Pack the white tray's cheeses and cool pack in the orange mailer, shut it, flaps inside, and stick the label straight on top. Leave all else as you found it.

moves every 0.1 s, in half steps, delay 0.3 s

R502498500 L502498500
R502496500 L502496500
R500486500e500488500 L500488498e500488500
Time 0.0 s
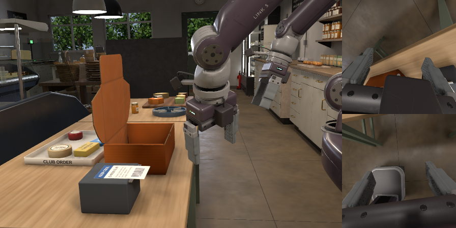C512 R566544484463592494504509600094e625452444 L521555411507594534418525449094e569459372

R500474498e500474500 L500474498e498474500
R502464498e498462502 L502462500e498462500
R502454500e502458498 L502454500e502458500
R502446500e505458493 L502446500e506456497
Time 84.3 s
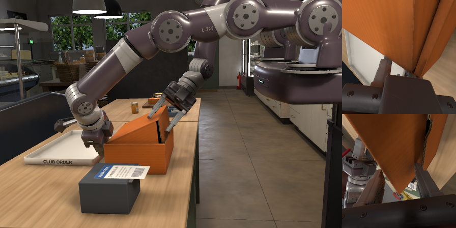C512 R488554474438565455575565491056e547452509 L449574477507577563492564424028e501490437

R510498498500500500512
R520496499
R524500498502498500500
R522508499
R518526499
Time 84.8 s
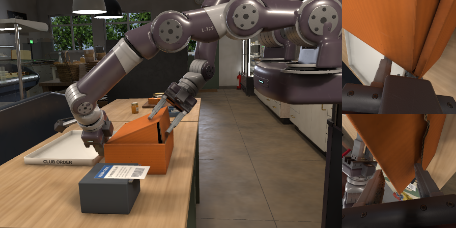C512 R489555474438565456575565491061e547452509 L449575477507577563492564424028e501490437

R514544500
R510548500
R510546500
R508538501
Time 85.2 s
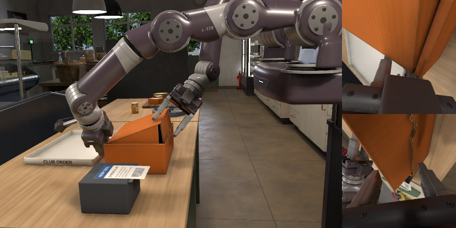C512 R493557474439565456575565492069e548453508 L449574477507577563492564424028e501490437

R506530501
R504516501
hold
hold
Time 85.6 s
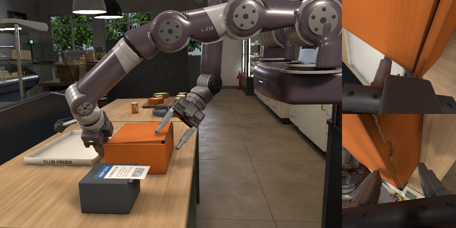C512 R494567474439565456575565492069e545462506 L449575477507577563492564424028e501490437

R502484502 L491470495502494500536
R505466505500498500500 L480440487504486501500
R508446515499490506500 L474426465507472503500
R512434526498480510500 L477426443510458502500
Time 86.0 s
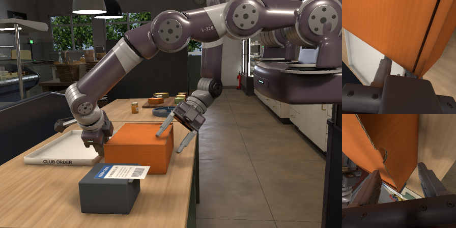C512 R495569474439565456575565492069e544464505 L449574477507577563492564424028e501490437

R508436537498476512500 L491434427510452502500
R501442544500474514500 L508444420510452500500
R486454553502472514500 L530458421510452500500
R473468559504472514500 L549470424508450501500
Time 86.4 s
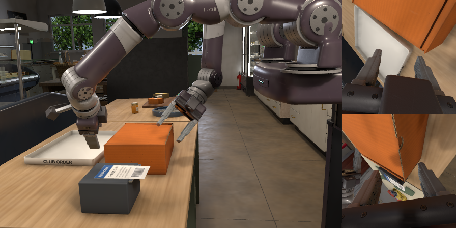C512 R496559477440563451573568497068e547455511 L443561469493573567506568427064e503475431

R462480558506472515500 L564484430506450501500
R458488557508472515500 L571494435504452501500
R456494557510472513500 L575500438504450501500
R456496555510474513500 L576502442504452501500
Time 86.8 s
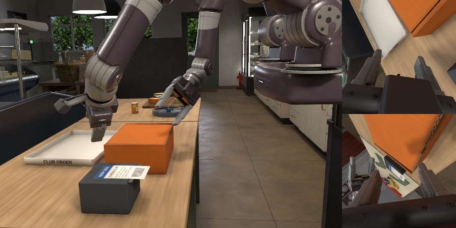C512 R493549488445558441565575513068e546450524 L448551452467568565531573439064e511456421

R454498556512474512500 L578506444504452501500
R454500556516472512500 L578510444502450502500
R454502558518472511500 L576518442500450502500
R456502557518472511500 L570528443501450504500
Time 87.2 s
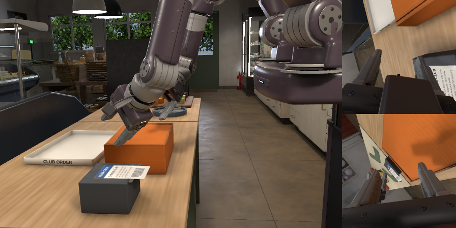C512 R484548501452558434553579531068e540452535 L464550438444565550549576457064e522447416

R458502555518474509500 L558544445501450504500
R461504550517476507500 L547554448499454504500
R477502532513486504500 L527538467498472502500
L510514488498490502500
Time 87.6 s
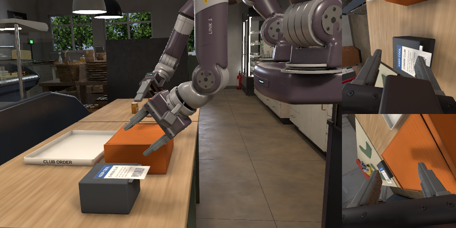C512 R473549513461562432538578550068e534456542 L481554426428564527560577479064e529448413

R502498500
hold
L500496500500500500500
hold
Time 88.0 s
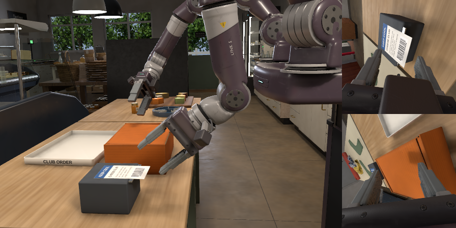C512 R468549521467567434529574561068e531459546 L487562419423563510562578492064e528456411

L490504502
L474516504500498502500
L466524505
L468522505
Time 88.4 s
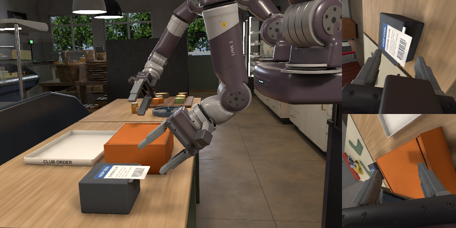C512 R468549520467567434529574561068e531459545 L487562419423563510562578492064e528456411

L480514503
hold
hold
hold
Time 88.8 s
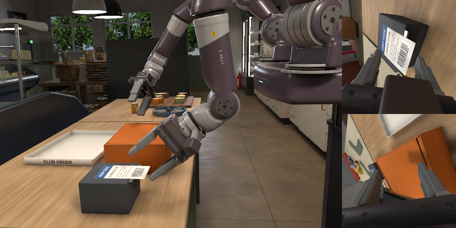C512 R468549520467567434529574561068e531459545 L481566419422562510562578493064e525461413

hold
L500498500500500500460
L500498500500500500460
L502498502500500500460
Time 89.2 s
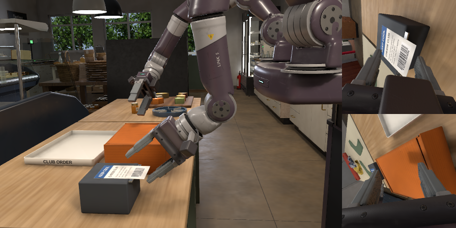C512 R468549520467567434529574561068e531459545 L480567420422562510562578493064e524461414

L502498502500500500476
hold
hold
hold
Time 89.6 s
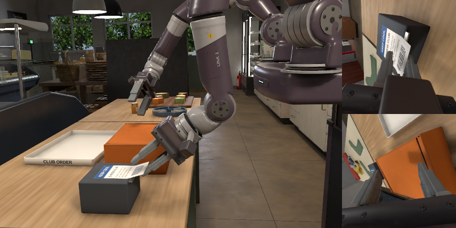C512 R468549520467567434529574561068e531459545 L480567420422562510562578493019e524461414

hold
R502498500500500500460 L504484499
R502498500500500500460 L504464499
R504496499500500500460 L506446499
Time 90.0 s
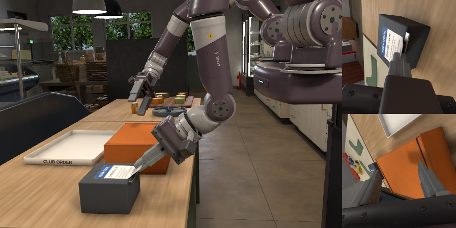C512 R468549520467567434529574561068e531459545 L479567420422562510561579493000e524461414

R504496499500500502462 L508436501
L515426508
L519420519
L518426552
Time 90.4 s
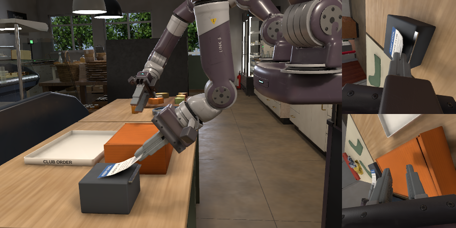C512 R468549520467567434529574561028e531459545 L480558420422562509562578493000e527455415

L513442585
L508460604
L503476611
L497488614
